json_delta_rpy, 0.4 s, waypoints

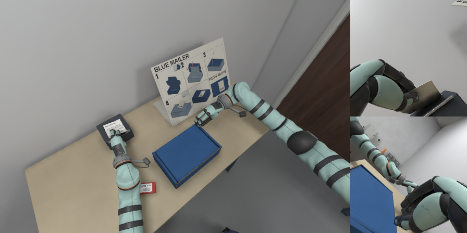R 633 -155 124, 9 58 -81, 13 80 59, 15, tips 13 25 105, 17 53 105, 4 53 106. L 806 138 109, 82 -24 -52, -54 0 -84, 0, tips 13 -37 103, 17 -46 105, 4 -49 104. Base. Camera 389 161 695, 48 -36 -80, -61 -80 -1

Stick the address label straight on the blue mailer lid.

{"right": {"position": {"x": -0.2, "y": -0.1, "z": 0.0}, "grip": 0.19, "thumb": {"thumb_x": 0.1, "thumb_y": -0.4, "thumb_z": 0.1}, "index": {"index_x": 0.0, "index_y": 0.2, "index_z": 0.1}, "middle": {"middle_x": 0.0, "middle_y": 0.2, "middle_z": 0.1}}, "left": {"position": {"x": 14.3, "y": -1.6, "z": 62.4}, "thumb": {"thumb_x": 1.0, "thumb_y": -9.4, "thumb_z": -3.9}, "index": {"index_x": 0.4, "index_y": 8.2, "index_z": -3.0}, "middle": {"middle_x": 0.0, "middle_y": 2.0, "middle_z": -1.0}}, "base": {"forward": -0.1, "left": -0.1, "turn_left": 0.0}}
